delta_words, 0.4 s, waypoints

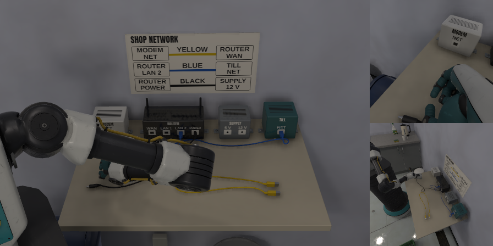R -292 962 1058, -47 88 -5, -11 0 99, 4, tips 17 33 106, 18 60 108, 6 43 74, -10 40 66, -22 39 59. Base. Camera 994, -1 59 81, 100 2 0

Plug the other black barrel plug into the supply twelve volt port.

R right 2 up 4 near 8 tipaway 0 open 1t500500500i500500500m501500499r500500500l500500499 B481506499
